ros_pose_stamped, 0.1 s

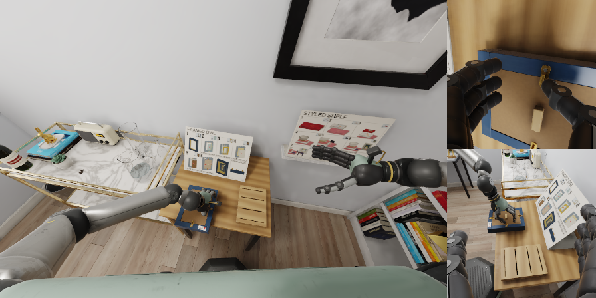R 399 -326 428, 30 89 -34, 95 -30 7, 126, tips 0 -75 145, 23 74 147, 0 74 147, -23 74 147. L 452 65 53, 33 -23 -91, -90 20 -38, 47, tips 0 33 145, 23 -31 146, 0 -31 147, -23 -31 146. Base. Camera 132 -4 843, 66 -2 -75, -3 -100 0
right_pose: {position: {x: 0.3991, y: -0.3264, z: 0.4283}, orientation: {x: -0.649, y: -0.500, z: -0.478, w: 0.316}}
right_gripper: {position: 0.1261}
right_thumb: {thumb_x: 0.0000, thumb_y: -0.0753, thumb_z: 0.1451}
right_index: {index_x: 0.0230, index_y: 0.0736, index_z: 0.1467}
right_middle: {middle_x: 0.0000, middle_y: 0.0736, middle_z: 0.1467}
right_ring: {ring_x: -0.0230, ring_y: 0.0736, ring_z: 0.1467}
left_pose: {position: {x: 0.4516, y: 0.0647, z: 0.0534}, orientation: {x: -0.599, y: 0.774, z: -0.196, w: 0.064}}
left_gripper: {position: 0.0466}
left_thumb: {thumb_x: 0.0000, thumb_y: 0.0333, thumb_z: 0.1451}
left_index: {index_x: 0.0230, index_y: -0.0308, index_z: 0.1464}
left_middle: {middle_x: 0.0000, middle_y: -0.0310, middle_z: 0.1465}
left_ring: {ring_x: -0.0230, ring_y: -0.0308, ring_z: 0.1463}
base: {forward: 0.0000, left: 0.0000, turn_left: 0.000}

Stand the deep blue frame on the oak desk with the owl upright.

right_pose: {position: {x: 0.3988, y: -0.3264, z: 0.4283}, orientation: {x: -0.650, y: -0.500, z: -0.477, w: 0.316}}
left_pose: {position: {x: 0.4431, y: 0.0728, z: 0.0648}, orientation: {x: -0.594, y: 0.774, z: -0.211, w: 0.067}}
left_gripper: {position: 0.0508}
left_thumb: {thumb_x: 0.0000, thumb_y: 0.0357, thumb_z: 0.1448}
left_index: {index_x: 0.0230, index_y: -0.0338, index_z: 0.1464}
left_middle: {middle_x: 0.0000, middle_y: -0.0329, middle_z: 0.1465}
left_ring: {ring_x: -0.0230, ring_y: -0.0338, ring_z: 0.1463}
base: {forward: -0.0001, left: 0.0000, turn_left: 0.000}
